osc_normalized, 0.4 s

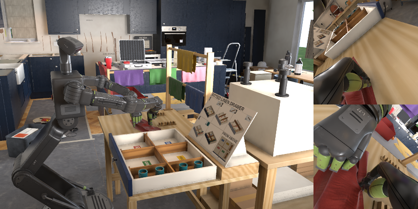R 582 62 15, 0 1 -100, 7 100 1, 0, tips 15 44 124, 23 48 125, 7 47 125, -10 40 61, -21 40 55. L 460 73 16, 0 -3 -100, 6 100 -2, 0, tips 14 -42 126, 17 -52 126, 6 -43 74, -10 -40 66, -22 -39 59. Base. Camera -87 -1713 717, 36 89 -28, 93 -37 0

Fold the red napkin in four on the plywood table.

[0.000, 0.000, 0.000, 0.000, 0.000, 0.000, 1.00, 0.000, 0.000, 0.000, 0.000, 0.000, 0.000, 0.000, 0.000, 0.000, 0.001, 0.005, -0.025, -0.005, 0.004, -0.016, 0.000, 0.000, 0.000, 0.000, 0.000, 0.000, 1.00, 0.017, -0.137, -0.090, 0.033, 0.132, -0.097, 0.000, -0.004, -0.023, 0.000, 0.000, -0.029, 0.006, -0.007, -0.017, 0.000, 0.000, 0.000]
